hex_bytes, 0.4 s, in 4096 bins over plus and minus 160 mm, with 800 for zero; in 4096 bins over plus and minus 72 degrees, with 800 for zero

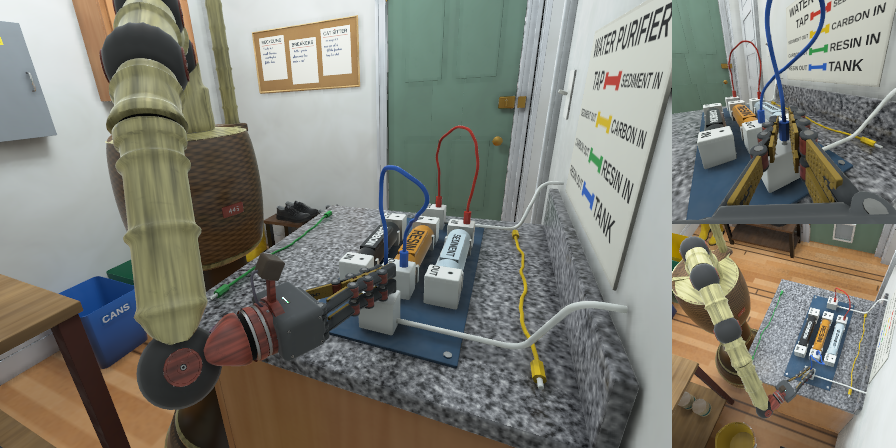R 48 259 444, 82 -1 57, 57 -2 -82, 14. Base. Camera 357, -2 36 93, 100 6 0

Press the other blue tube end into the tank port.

7DC806803800800800FFF800800800
